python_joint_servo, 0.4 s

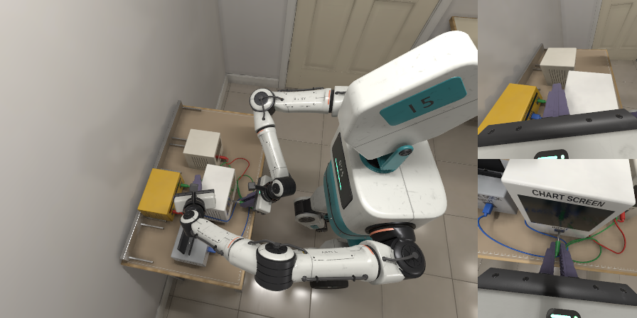R joints 82 13 -107 115 -134 92 119, 428 -33 47, 52 -11 -85, -20 -98 0, 11. L joints 106 7 -142 63 -154 -40 79, 598 -85 165, 9 -81 -57, -99 -11 0, 0. Torso joints 327. Camera 401 361 1142, 4 -47 -88, -100 0 -4
right.servo_j([1.427, 0.221, -1.865, 2.006, -2.332, 1.611, 2.085])
right.gripper.move(0.011)
left.servo_j([1.853, 0.115, -2.484, 1.099, -2.683, -0.693, 1.383])
left.gripper.move(0.000)
torso.move(0.327)

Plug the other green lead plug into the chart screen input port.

right.servo_j([1.430, 0.230, -1.862, 1.985, -2.332, 1.592, 2.060])
right.gripper.move(0.000)
left.servo_j([1.858, 0.118, -2.486, 1.110, -2.684, -0.695, 1.384])
